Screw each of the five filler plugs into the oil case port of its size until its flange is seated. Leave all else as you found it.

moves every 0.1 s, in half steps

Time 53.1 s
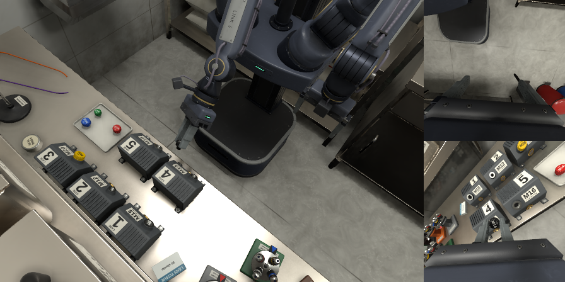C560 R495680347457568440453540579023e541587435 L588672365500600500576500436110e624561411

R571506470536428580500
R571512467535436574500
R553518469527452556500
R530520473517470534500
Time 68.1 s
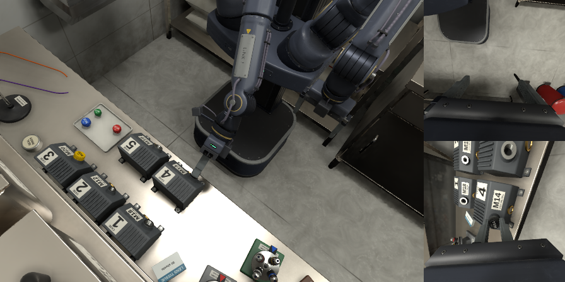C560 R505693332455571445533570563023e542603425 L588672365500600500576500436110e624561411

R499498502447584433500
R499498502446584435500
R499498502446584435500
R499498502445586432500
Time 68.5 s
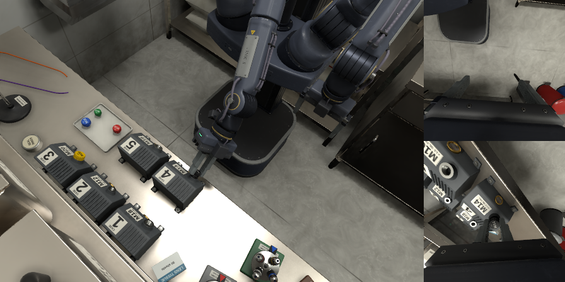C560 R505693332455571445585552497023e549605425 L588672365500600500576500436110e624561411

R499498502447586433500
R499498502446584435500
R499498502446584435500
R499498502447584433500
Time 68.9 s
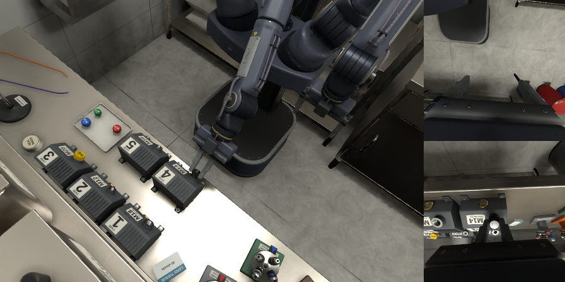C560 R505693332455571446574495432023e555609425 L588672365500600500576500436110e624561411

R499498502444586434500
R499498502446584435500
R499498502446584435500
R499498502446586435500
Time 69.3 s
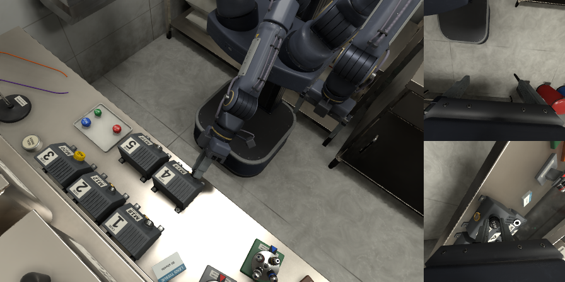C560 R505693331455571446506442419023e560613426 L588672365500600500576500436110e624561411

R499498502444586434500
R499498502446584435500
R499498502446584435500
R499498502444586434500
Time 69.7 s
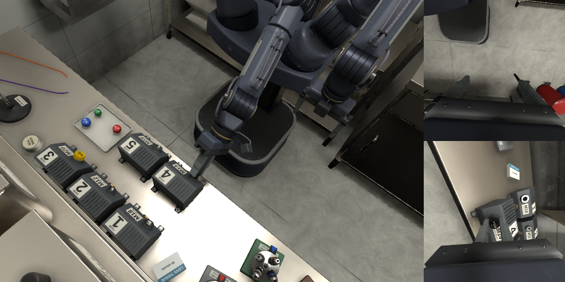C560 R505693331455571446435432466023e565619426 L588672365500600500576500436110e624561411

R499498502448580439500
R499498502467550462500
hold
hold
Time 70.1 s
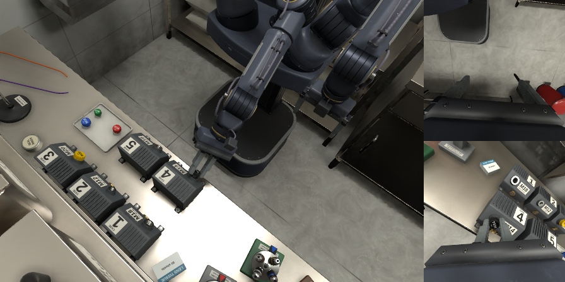C560 R505693331455571446413453511023e568623427 L588672365500600500576500436110e624561411

hold
R499498502500500500510
hold
hold
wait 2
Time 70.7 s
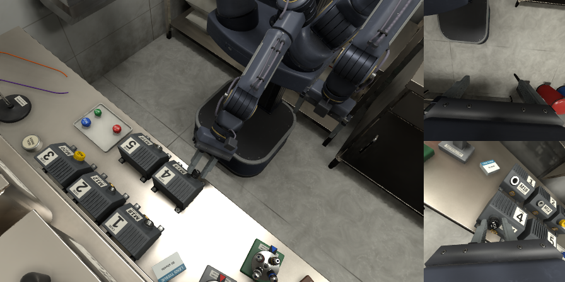C560 R505693331455571446413453511033e568623426 L588672365500600500576500436110e624561411

hold
R500498504512480514500
R500498504534446541500
R499498502549424559500
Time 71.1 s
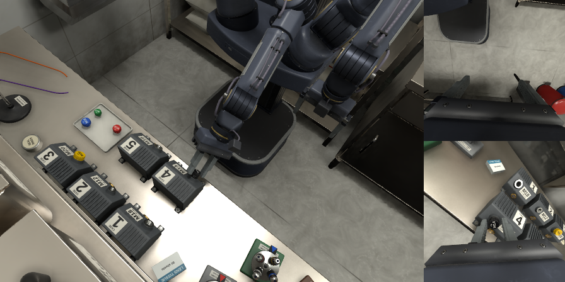C560 R505693332455571446420441490033e567621426 L588672365500600500576500436110e624561411

R502498501553416564500
R501498503554414565500
R498496503553414567500
R499498502553414567500
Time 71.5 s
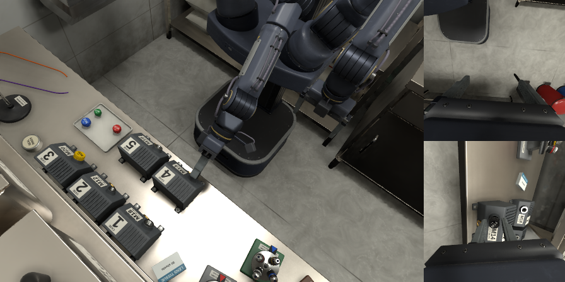C560 R505693332455571446480432429033e562615426 L588672365500600500576500436110e624561411

R502498501554414565500
R501498503554416565500
R498498503555414568500
R499498502554416565500
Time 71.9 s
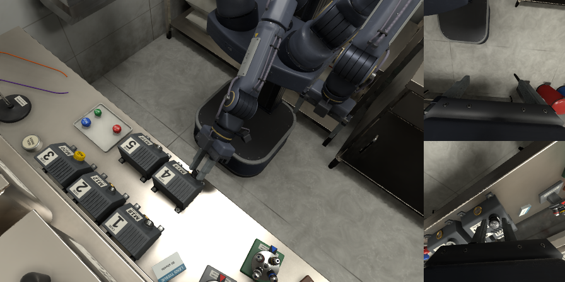C560 R505693331455571445556475421033e557611425 L588672365500600500576500436110e624561411

R499498502554414565500
R501496503554414565500
R500498504553416567500
R501498503552416566500
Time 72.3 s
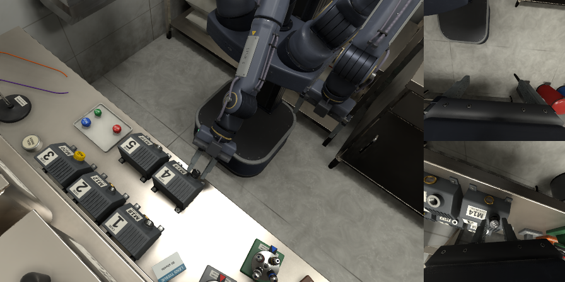C560 R505693331455571445589536472033e551607425 L588672365500600500576500436110e624561411

R501500503554416565500
R499498502554416565500
R499498502555414568500
R498498503553414567500
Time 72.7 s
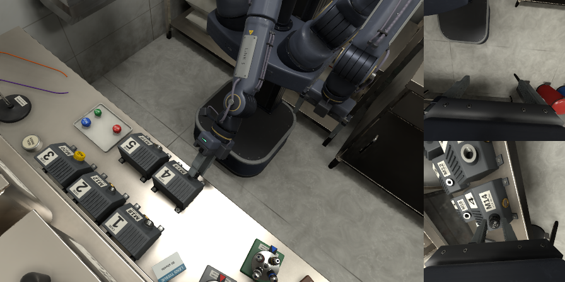C560 R505693331455571446555570545033e545604425 L588672365500600500576500436110e624561411

R499498502553416564500
R501498503553416564500
R501498503554416565500
R501498503542434551467
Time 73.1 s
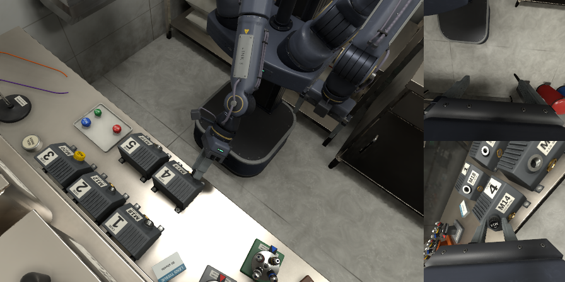C560 R505693332455571446480551584033e537602424 L588672365500600500576500436110e624561411

R499498502520468526500
hold
hold
hold
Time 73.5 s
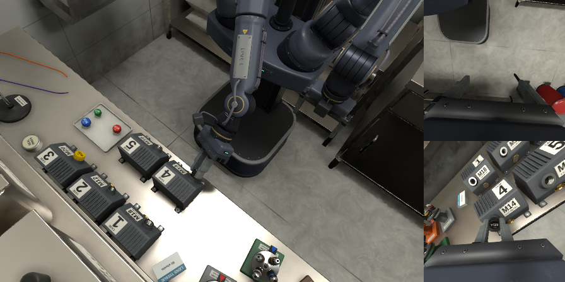C560 R505693331455571446463540584023e536602424 L588672365500600500576500436110e624561411

hold
R501498503489520484500
R501498503466552459500
R501498503450576440500e537508501
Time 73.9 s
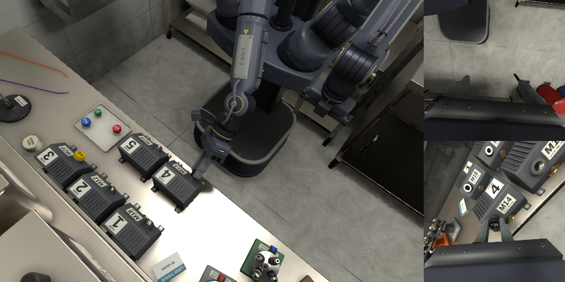C560 R505693331455571446493558581023e537602424 L588672365500600500576500436110e624561411

R501498503447584433500
R501498503445586432500
R501498503444586434500
R499498502446584435500
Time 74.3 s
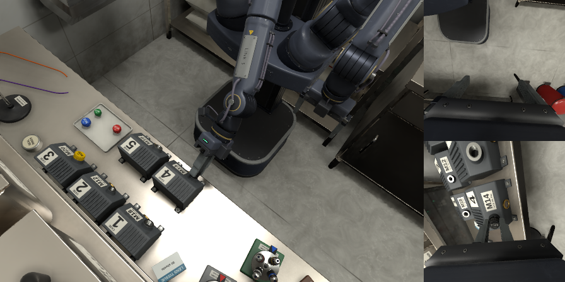C560 R505693331455571446565568534023e546604425 L588672365500600500576500436110e624562412

R499498502445586432500
R499498502445586432500
R499498502446586435500
R499498502444586434500
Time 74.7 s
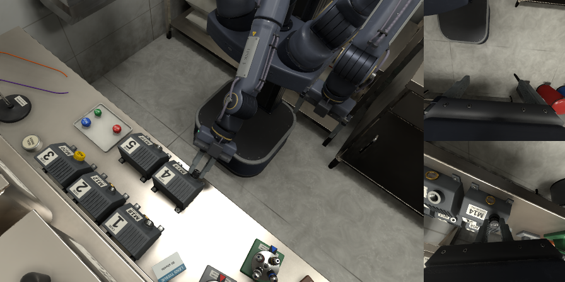C560 R505693331454571446588526460023e552607425 L588672365500600500576500436110e624562412

R499498502444584434500
R499498502447584433500
R499498502446584435500
R499498502446584435500
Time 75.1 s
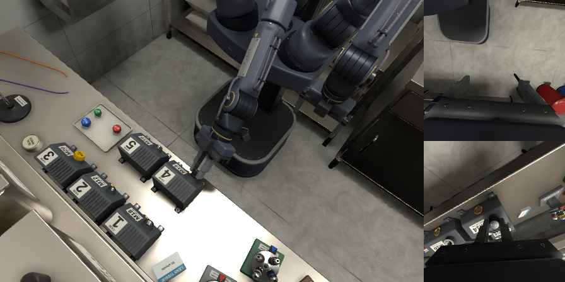C560 R505693331455571446544465417023e558611425 L588672365500600500576500436110e624562412

R499498502446584435500
R499498502446584435500
R499498502446584435500
R498498503446586435500
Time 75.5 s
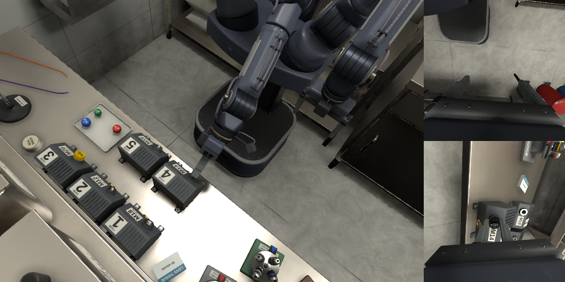C560 R505693331455571446467430437023e563616426 L588672365500600500576500436110e624562411

R498498503446584435500
R498498503446584435500
R498498503446586435500
R499498502458566449500
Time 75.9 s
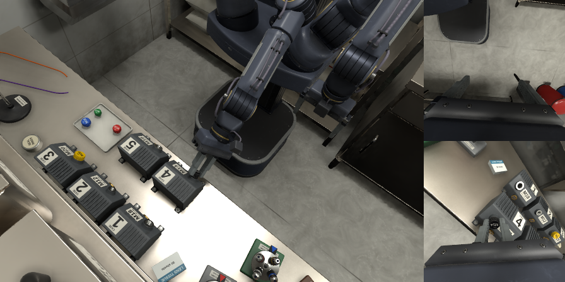C560 R505693331455571445415447501023e567622426 L588672365500600500576500436110e624562412

R499498502479532473500
hold
hold
R498498503500500500510
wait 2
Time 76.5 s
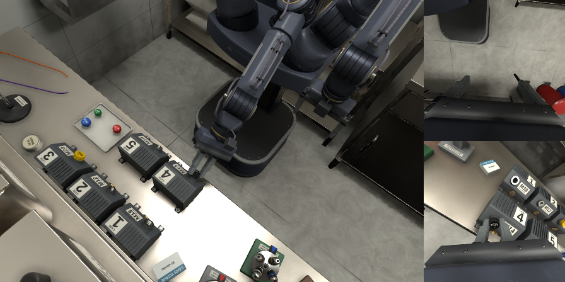C560 R505693331455571445413453511023e568624426 L588672365500600500576500436110e624562412

hold
hold
R502498501
R502498501504494505500
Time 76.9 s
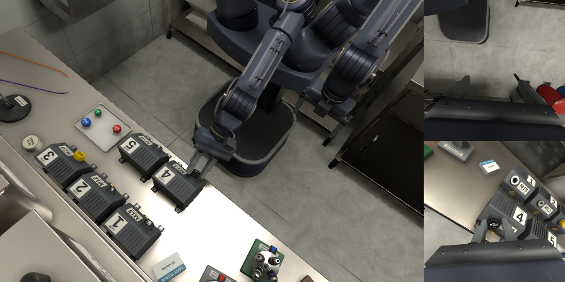C560 R504693331455571446412453511033e568623426 L588672365500600500576500436110e624562412

R501498503523464528500
R500498504542432551500
R501498503551418563500
R501498503552416566500
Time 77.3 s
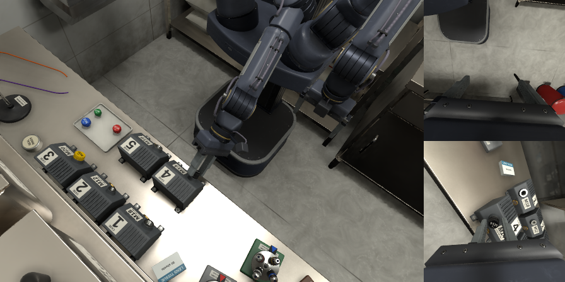C560 R504693331455571446437432464033e565619426 L588672365500600500576500436110e624562412

R502498501553414567500
R499498502554416565500
R499498502554414565500
R499498502554414565500
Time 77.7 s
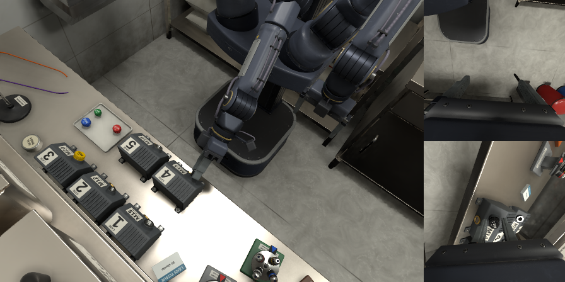C560 R505693331455571445511443418033e560614426 L588672365500600500576500436110e624562412

R498498503553416567500
R501498503553416567500
R501498503554414565500
R499498502554416565500
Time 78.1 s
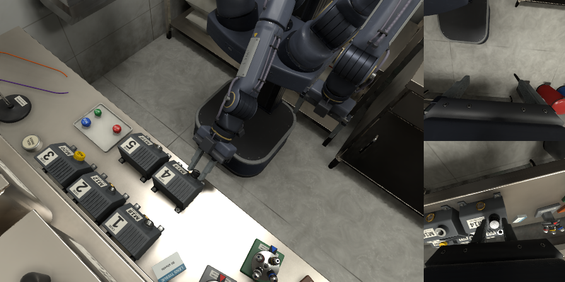C560 R505693331455571445575497434033e555610425 L588672365500600500576500436110e624562412

R499498502553414567500
R501498503554416565500
R501498503554414565500
R499498502553416564500
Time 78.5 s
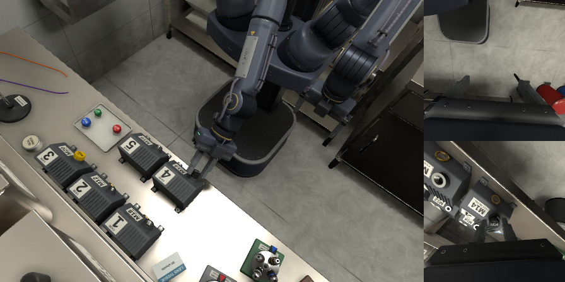C560 R505693331455571446584554501033e549606425 L588672365500600500576500436110e624562412

R499498502552416566500
R501498503553414567500
R500498504553416567500
R498498503553414567500
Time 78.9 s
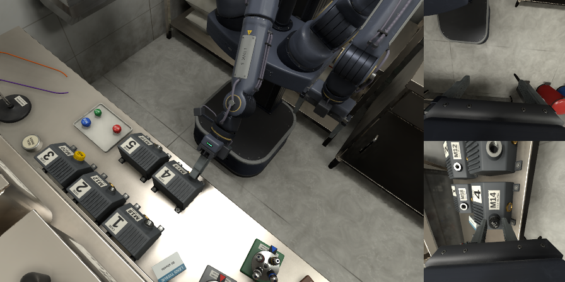C560 R505693331455571445530570565033e542603424 L588672365500600500576500436110e624562412

R501498503554414565500
R499498502551420563467
R499498502532450540500
R501498503511482513500
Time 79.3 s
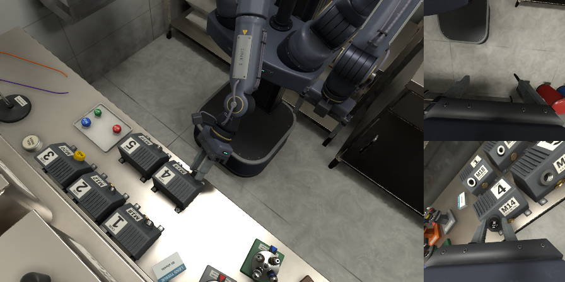C560 R505693331455571446464541584033e536602424 L588672365500600500576500436110e624562412

hold
R501498503
hold
R501498503496506495500
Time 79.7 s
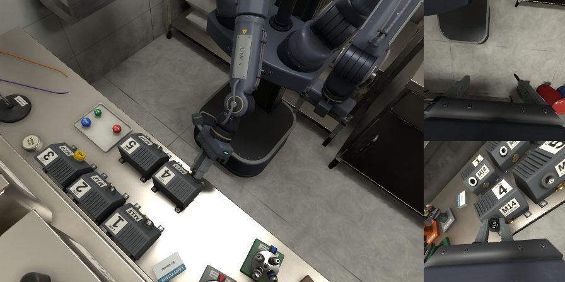C560 R505693331455571445463541583023e536602424 L588672365500600500576500436110e624562412

R501500503479536473500
R501500503458568449500
R501500503447582436500
R499500502447586433500
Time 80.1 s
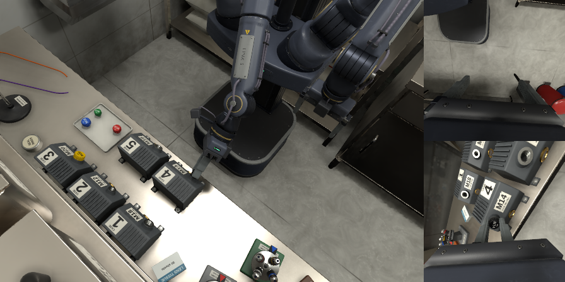C560 R505693331455571445514566574023e541603424 L588672365500600500576500436110e624562412

R499498502447584433500
R499498502446584435500
R500498500446584435500
R500498500447584433500
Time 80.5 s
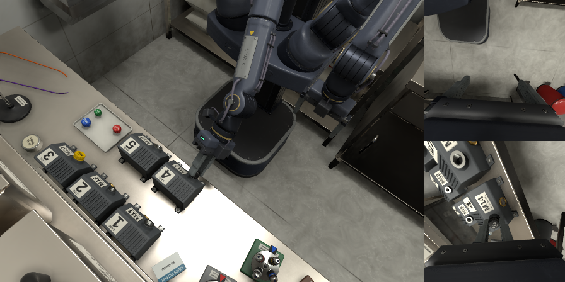C560 R505693331455570445577562515023e548605425 L588672365500600500576500436110e624562411

R500498500445586432500
R499498502446584435500
R499498502446582435500
R499498502445586432500
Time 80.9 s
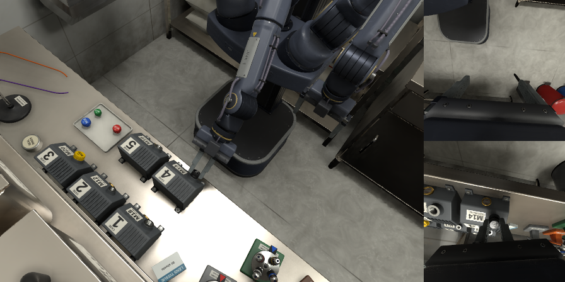C560 R505693331454571446583511445023e554609425 L588672365500600500576500436110e624562411

R499498502445586432500
R499498502444586434500
R499498502446582435500
R499498502444584434500
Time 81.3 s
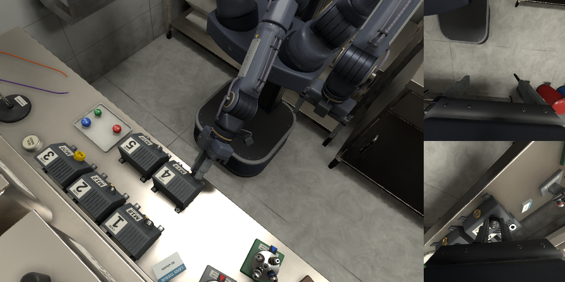C560 R505693331455571446525452416023e559613425 L588672365500600500576500436110e624562412

R499498502446584435500
R499498502444586434500
R498498503444586434500
R498498503446586435500
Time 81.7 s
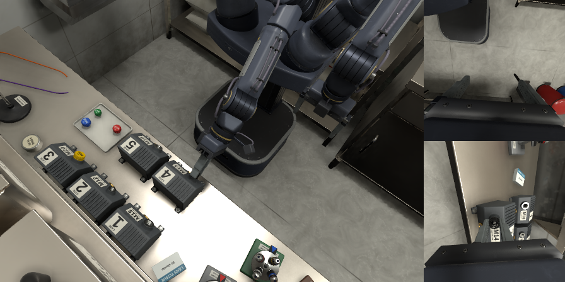C560 R505693331455571446449430451023e564618426 L588672365500600500576500436110e624562412

R498498503446584435500
R498498503448580439500
R498498503467552462500
R498498503489518487500
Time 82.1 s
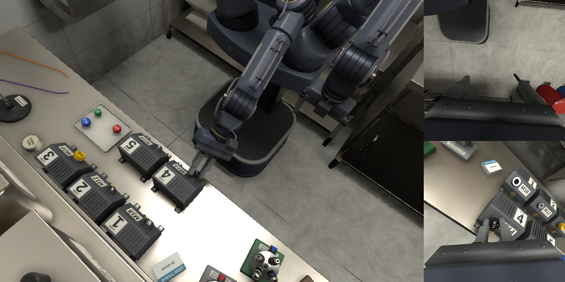C560 R505693331455571445413452510022e568623426 L588672365500600500576500436110e624562412

hold
R498498503500500500500
R498498503500500500510
hold
hold
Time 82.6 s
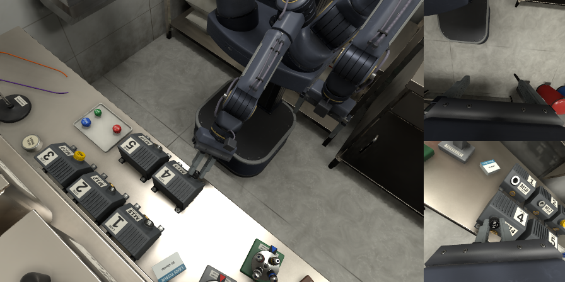C560 R505693331455571445412453511022e568623426 L588672365500600500576500436110e624562412

hold
hold
hold
R502498501504494505500
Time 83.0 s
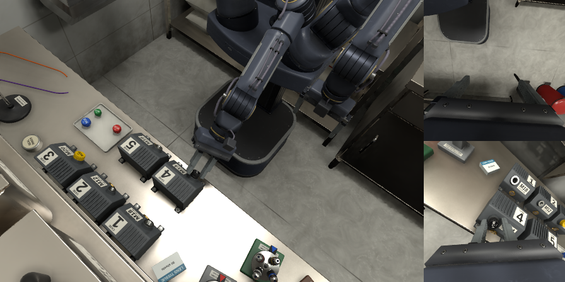C560 R504693331455571446413453511032e568623426 L588672365500600500576500436110e624562412

R502498501523464528500
R501500503541434552500
R499498502553416564500
R501498503554414565500
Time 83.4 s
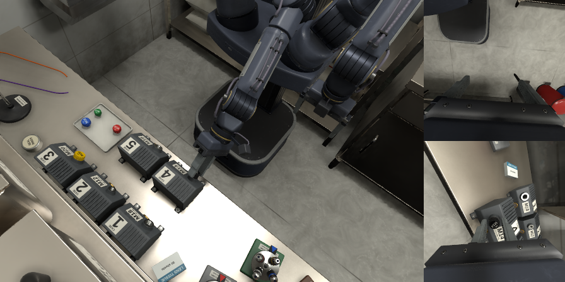C560 R504693331455571446444430456032e565619426 L588672365500600500576500436110e624562412

R501496503553416564500
R501498503553414567500
R499498502553414567500
R498498503554414565500
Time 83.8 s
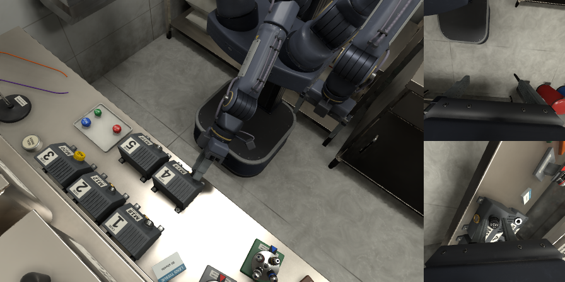C560 R504693331455570445521448417032e560614425 L588672365500600500576500436110e624562412

R498498503556414566500
R501498503554416565500
R501498503553416567500
R501498503553414567500
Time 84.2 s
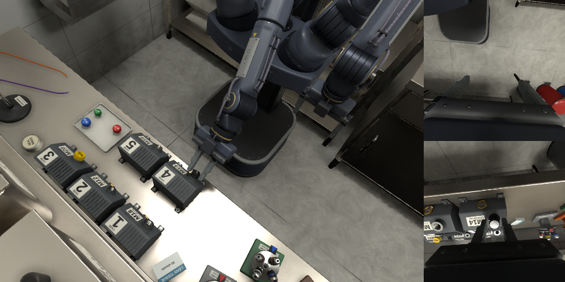C560 R505693331455571445580506441032e555610425 L588672365500600500576500436110e624562412

R499498502553416564500
R499498502554414565500
R499498502553416567500
R501498503553416567500
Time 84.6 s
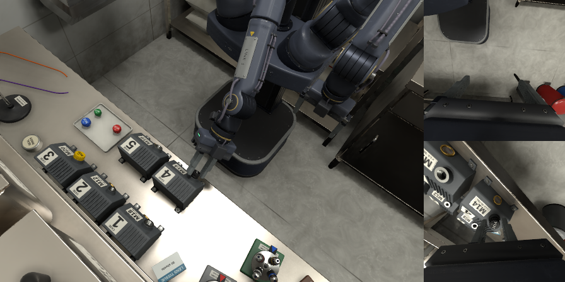C560 R504693331455570445580559510032e549606425 L588672365500600500576500436110e624562412

R501498503555414568500
R499498502554416565500
R499498502554416565500
R499496502553416564500
